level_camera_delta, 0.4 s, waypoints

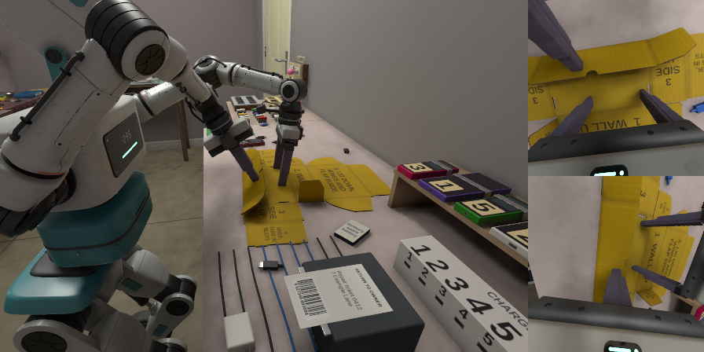R -33 362 703, 47 88 4, 88 -47 7, 0. L 45 389 774, -14 99 -1, -9 0 100, 110. Camera 405, -1 46 89, 100 1 0

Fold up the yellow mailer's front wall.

R511529501500500501501 L500521500500500504500
